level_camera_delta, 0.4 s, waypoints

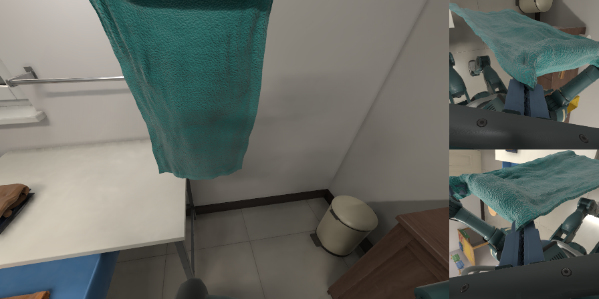R 59 -58 277, -73 68 -11, 58 70 42, 3. L -140 -58 250, 56 82 15, 83 -54 -11, 3. Base. Camera 1337, 0 60 80, 100 0 0

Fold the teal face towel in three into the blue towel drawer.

R500500501500500500499 L499500501500500500499 B407503501
